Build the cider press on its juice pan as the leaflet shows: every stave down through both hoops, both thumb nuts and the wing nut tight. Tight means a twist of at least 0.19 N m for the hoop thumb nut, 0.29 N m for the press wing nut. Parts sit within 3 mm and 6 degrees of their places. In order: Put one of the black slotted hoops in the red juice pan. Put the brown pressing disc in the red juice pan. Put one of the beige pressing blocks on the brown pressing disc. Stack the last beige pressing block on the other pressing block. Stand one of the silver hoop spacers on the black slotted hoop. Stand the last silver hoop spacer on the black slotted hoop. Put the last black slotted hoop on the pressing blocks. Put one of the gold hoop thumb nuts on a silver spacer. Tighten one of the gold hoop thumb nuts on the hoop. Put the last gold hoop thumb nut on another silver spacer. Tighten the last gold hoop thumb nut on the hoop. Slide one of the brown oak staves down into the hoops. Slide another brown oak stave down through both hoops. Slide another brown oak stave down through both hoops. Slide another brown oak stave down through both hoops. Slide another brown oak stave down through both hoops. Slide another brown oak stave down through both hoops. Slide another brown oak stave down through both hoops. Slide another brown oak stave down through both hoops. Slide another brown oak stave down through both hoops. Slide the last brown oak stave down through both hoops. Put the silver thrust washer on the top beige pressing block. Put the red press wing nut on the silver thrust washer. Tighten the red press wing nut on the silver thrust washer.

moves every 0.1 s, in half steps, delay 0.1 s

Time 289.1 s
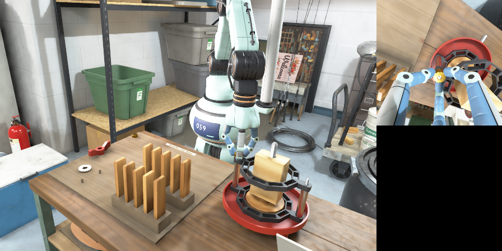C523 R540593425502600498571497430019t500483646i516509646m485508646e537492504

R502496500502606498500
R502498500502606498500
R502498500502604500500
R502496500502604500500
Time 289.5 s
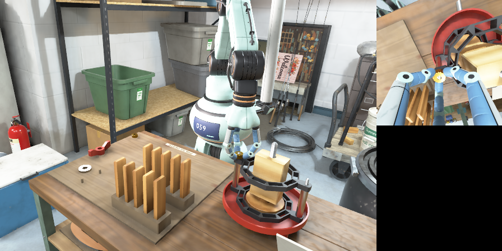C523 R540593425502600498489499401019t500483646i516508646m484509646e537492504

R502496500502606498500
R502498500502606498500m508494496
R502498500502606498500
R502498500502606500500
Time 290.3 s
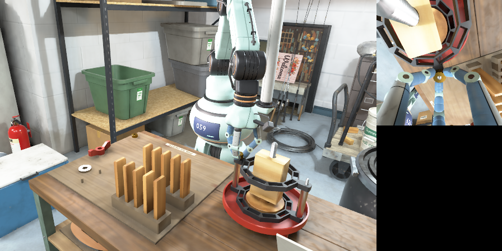C523 R540593425502600498400502505019t500483646i516508646m484509646e538492504

R500498500502606498500
R500498500502606500500
R500496500502604500500i490497496m508494495
R500496500502596500500
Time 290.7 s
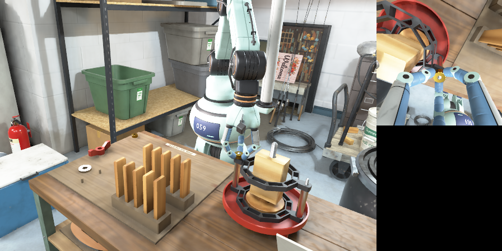C523 R540593425501600498442502582019t500483646i516508646m484508646e538492504

R500496500500560500500
R500496500500522500500
Rt500506497i492497496m507495496
Rt500505498i494498497m505496497
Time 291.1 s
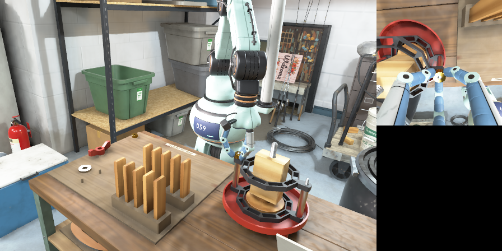C523 R540593425501600498466502594020t500483646i516509646m483508646e538492504

hold
hold
Rm506496497
R500496502
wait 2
Rt500503499i497499499m503499499
Rt500501500i500500501m500501500
Rt500498500i502501500m498501500
Rt500496500i503502500m496502500
Ri503502499
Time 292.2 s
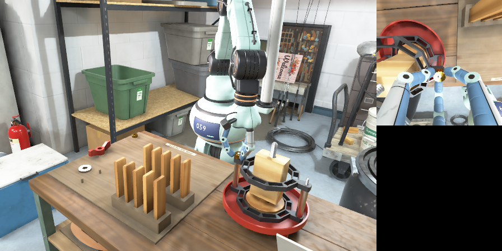C523 R540592425501600498466502594023t500482647i517510647m482508646e538492504

Rt500497500m498501500
Rt500498500i501501500m499501500
Rt500498500m500502500
R500500500498476498500
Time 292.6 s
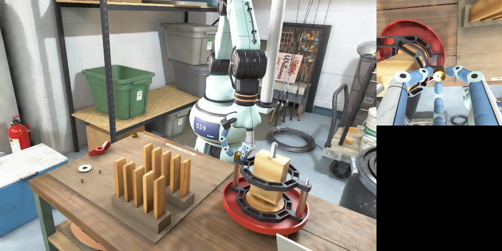C523 R540592425501600498466502594030t500477646i520512646m480511646e538492504

R500498500498432498500i501500500
R498496500496404498500
R498494500492398498500
R500496500490396500500
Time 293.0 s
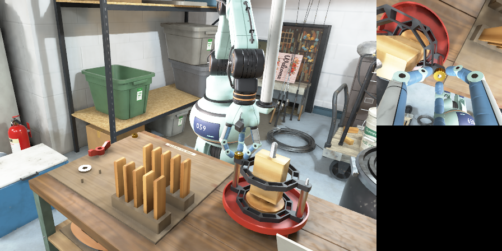C523 R540591425504600496417505556031t500476646i521512646m480512646e537491505

R500498502492396502500
R500500500494394502500
R500500500496394504500
R500500500494394504500
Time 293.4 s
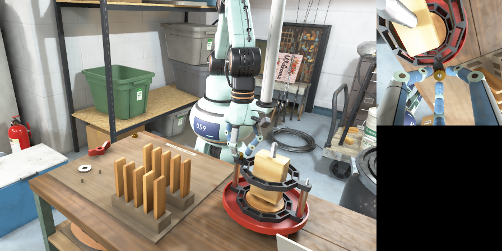C523 R540591425505600495401505489031t500476646i521512646m480512646e536490506

R500500500494394504500
R500500500494394504500
R500500500496394504500
R500500500496394504500
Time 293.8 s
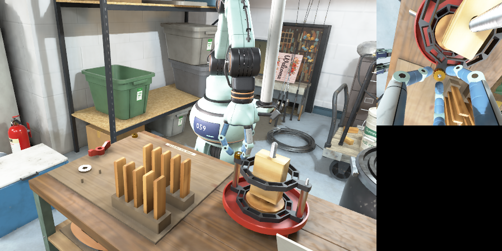C523 R540591425506600495448499415031t500476646i521512646m480512646e536490506

R500500498494396504500
R500500500494394504500
R500500500494396504500
R500500500494394504500
